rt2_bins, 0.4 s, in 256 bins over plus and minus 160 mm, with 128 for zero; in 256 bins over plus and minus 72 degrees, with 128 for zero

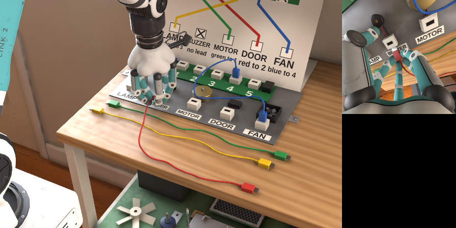R 573 -11 857, 2 0 -100, -99 -15 -2, 55, tips 0 -74 147, 16 -3 150, 10 13 147, -10 13 147, -13 -5 150. Base. Camera -264 -532 1583, 68 39 -62, 47 -88 -4

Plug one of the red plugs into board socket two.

0 133 129 132 128 129 128 167 128 128 128 128 128 128 128 128 128 128 128 128 128 128 128 128 128 128
